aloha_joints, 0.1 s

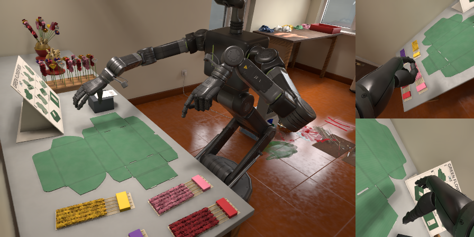R joints 73 30 -65 72 32 -62 24, 702 -222 878, 22 -31 -93, 96 26 14, 96, tips 15 -12 123, 21 106 124, 4 106 125, -13 107 122, -28 104 102. L joints 61 58 -31 124 60 -100 46, 453 277 1006, 0 0 -100, -100 0 0, 0, tips 33 -78 94, 29 -110 121, 6 -40 64, -10 -38 58, -22 -37 55. Torso joints 246. Base. Camera 1001 874 1439, -52 -69 -50, -82 57 6
[1.065, 1.009, -0.548, 2.169, 1.049, -1.743, 0.800, 0.00, 0.033, -0.078, 0.094, 0.029, -0.110, 0.121, 0.006, -0.040, 0.064, -0.010, -0.038, 0.058, -0.022, -0.037, 0.055, 1.279, 0.520, -1.138, 1.260, 0.556, -1.089, 0.411, 1.00, 0.015, -0.012, 0.123, 0.021, 0.106, 0.124, 0.004, 0.106, 0.125, -0.013, 0.107, 0.122, -0.028, 0.104, 0.102, 0.246, 0.000, 0.000, 0.000]

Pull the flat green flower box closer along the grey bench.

[1.066, 1.009, -0.548, 2.169, 1.050, -1.743, 0.800, 0.00, 0.033, -0.078, 0.095, 0.029, -0.110, 0.121, 0.005, -0.040, 0.064, -0.010, -0.038, 0.058, -0.022, -0.037, 0.055, 1.273, 0.517, -1.053, 1.225, 0.701, -1.241, 0.508, 1.00, 0.015, -0.012, 0.123, 0.021, 0.106, 0.124, 0.004, 0.106, 0.125, -0.013, 0.107, 0.122, -0.028, 0.104, 0.102, 0.246, 0.000, 0.000, 0.000]
